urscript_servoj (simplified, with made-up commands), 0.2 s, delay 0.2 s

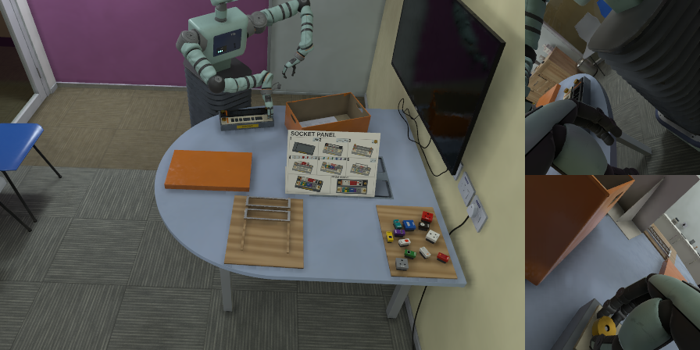R joints 75 17 -75 88 77 -126 158, 502 12 60, 0 0 -100, 86 -51 0, 16, tips 13 23 104, 22 50 106, 5 52 105. L joints 65 103 -81 125 146 -58 -71, 320 299 131, 0 0 -100, 17 99 0, 37, tips 13 -14 104, 20 -64 106, 5 -64 105. Torso joints 218. Base. Camera 2024 -1198 1419, -58 45 -68, 60 80 2
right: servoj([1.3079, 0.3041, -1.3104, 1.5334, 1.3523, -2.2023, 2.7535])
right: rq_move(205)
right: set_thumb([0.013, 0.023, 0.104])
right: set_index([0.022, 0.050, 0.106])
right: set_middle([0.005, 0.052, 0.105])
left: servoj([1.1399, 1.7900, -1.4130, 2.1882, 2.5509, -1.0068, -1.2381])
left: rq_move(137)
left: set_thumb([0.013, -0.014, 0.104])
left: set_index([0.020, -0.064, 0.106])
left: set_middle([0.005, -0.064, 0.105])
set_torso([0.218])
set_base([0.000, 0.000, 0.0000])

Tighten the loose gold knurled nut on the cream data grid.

right: servoj([1.3341, 0.2636, -1.3186, 1.4723, 1.4617, -2.2942, 2.9214])
right: rq_move(252)
right: set_thumb([0.017, 0.041, 0.099])
right: set_index([0.018, 0.038, 0.102])
right: set_middle([0.005, 0.044, 0.101])
left: servoj([1.1395, 1.7922, -1.4129, 2.1893, 2.5529, -1.0065, -1.2407])
left: rq_move(136)
left: set_middle([0.006, -0.064, 0.105])
set_base([0.000, 0.000, 0.0003])
